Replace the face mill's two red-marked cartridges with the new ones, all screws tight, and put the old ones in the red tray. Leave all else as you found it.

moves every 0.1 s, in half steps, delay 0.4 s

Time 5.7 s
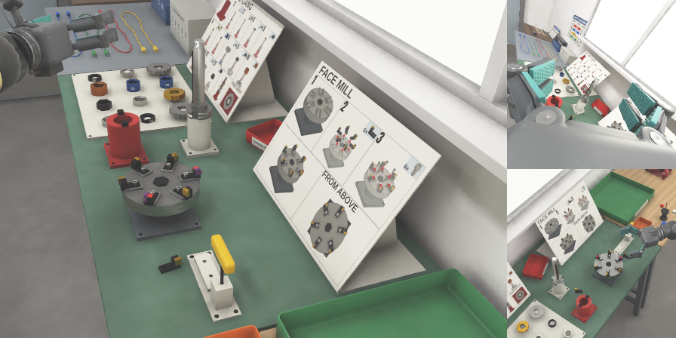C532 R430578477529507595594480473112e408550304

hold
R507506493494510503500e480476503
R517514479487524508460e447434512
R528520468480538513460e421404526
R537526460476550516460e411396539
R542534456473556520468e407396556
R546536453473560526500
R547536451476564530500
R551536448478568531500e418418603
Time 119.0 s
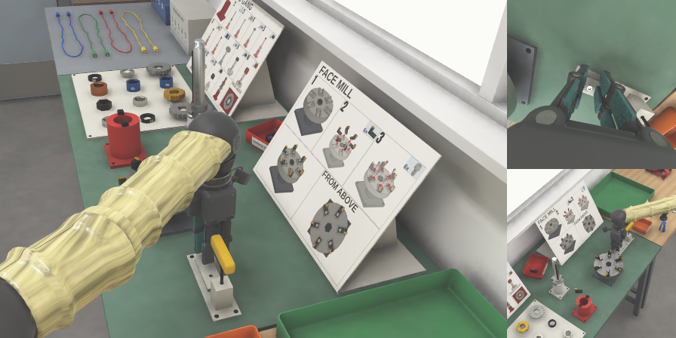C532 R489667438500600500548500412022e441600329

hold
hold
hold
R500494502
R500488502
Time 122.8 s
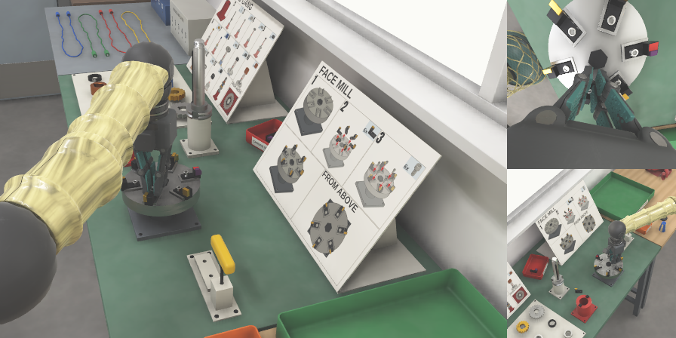C532 R460646464500600500599500484008e442591345

hold
R500496500
hold
hold
R500502498
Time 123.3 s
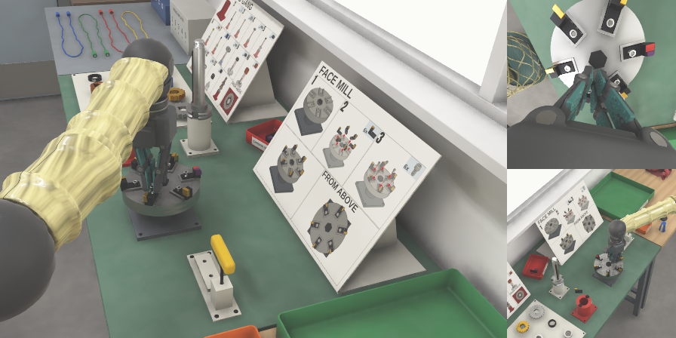C532 R460646464500600500599500484008e442591345

R500504498
R498506500
R498508502
R500510502
R500510500
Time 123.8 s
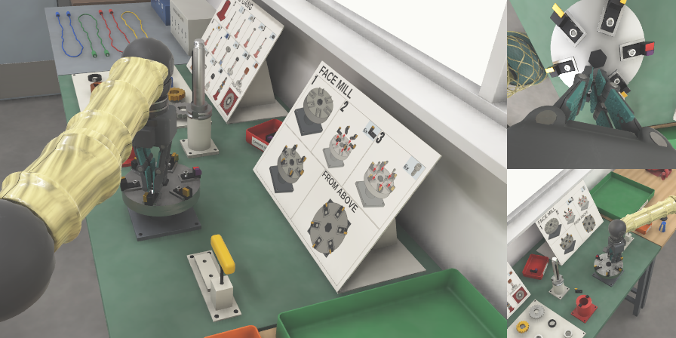C532 R460647464500600500599500484008e442591345

hold
R500500500
hold
hold
hold
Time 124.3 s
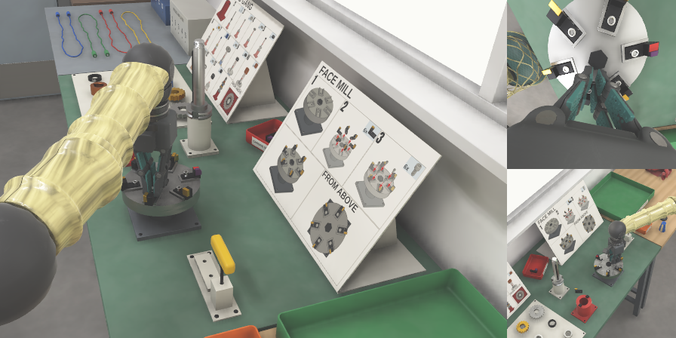C532 R460648464500600500599500484008e442592345

hold
hold
R498500500500500500514
hold
hold
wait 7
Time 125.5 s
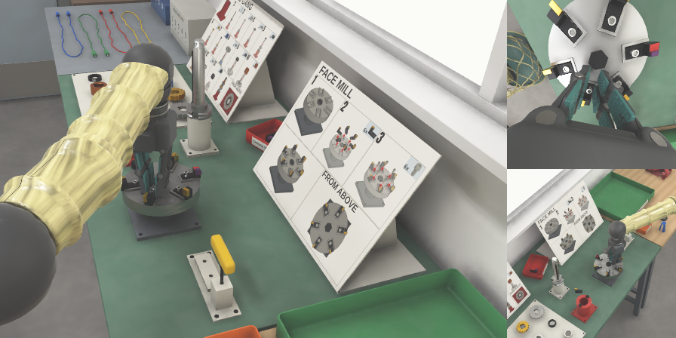C532 R460648464500600500599500484022e442592345

R500484500
R500468502500504500500
R508466511500524500500
R515474522498548500500
R523482533498572500500
R530486538500590500500e498484541
R528494536502590498500
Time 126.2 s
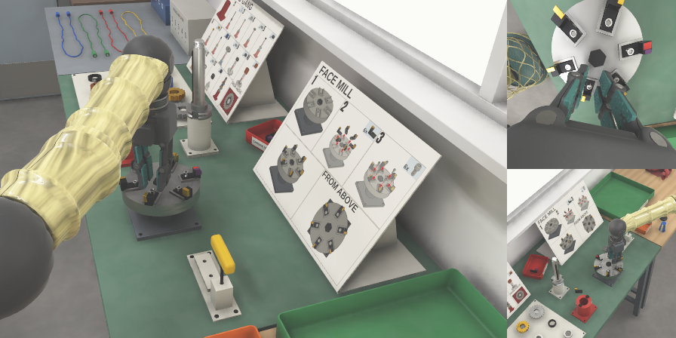C532 R461643465500600500596500471023e442589346

R525502531500580498500
R520508523500560500500
R513512518500542500500
R507508509502522498500
hold
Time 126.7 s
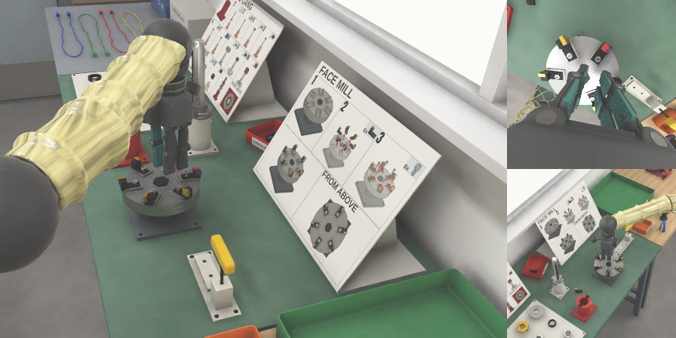C532 R468641474500600500553500415022e441584357

hold
hold
R500514500
R498524498
R498526498
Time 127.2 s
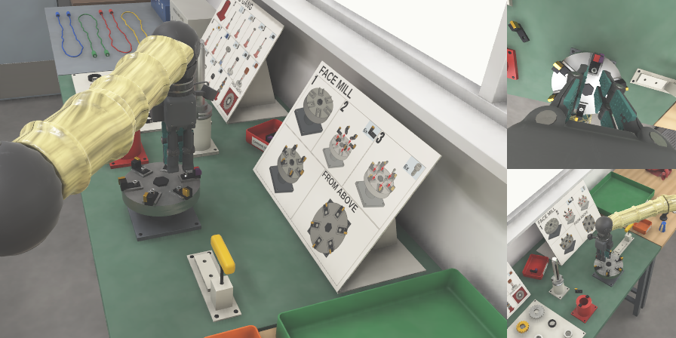C532 R470642476500600500536500407022e441584359

R500520500
R500514502
R498506500500500500478
R498502500
hold
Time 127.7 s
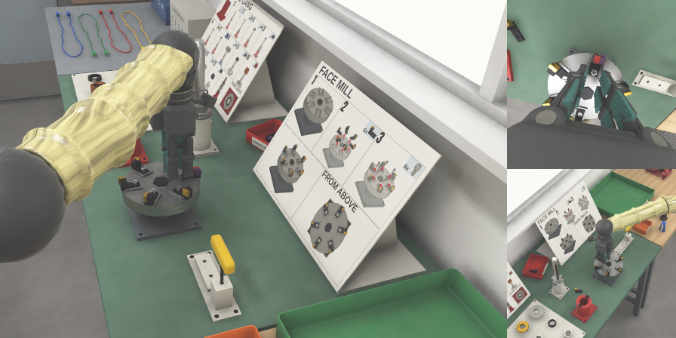C532 R470647476500600500536500407022e441586359

hold
hold
hold
R500494500
R500490500
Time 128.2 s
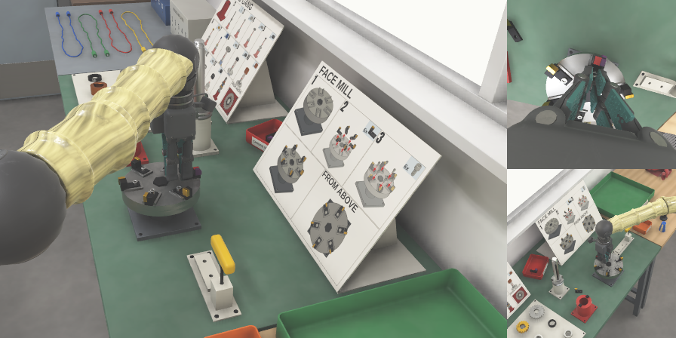C532 R469648476500600500536500407008e441586359

R498482500
R500476498
R505466481
R514460458498502500500
R524464426500504500500e495494436
R530478403500506502500e494502414
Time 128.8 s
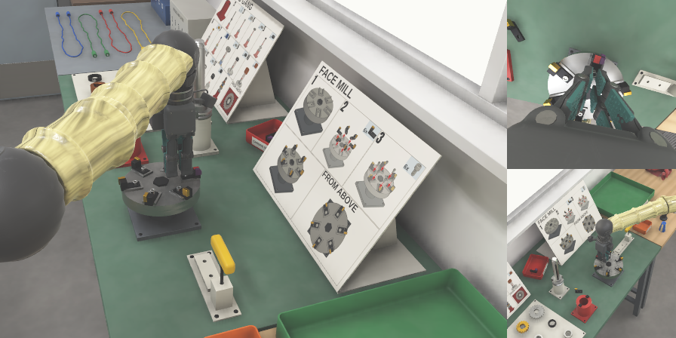C532 R469645476500600500536500407008e441584359

R535500390500506502500e492512406
R533524394498504500500e493522410
R529552407498504500500
R524574426498504500500
R517584449
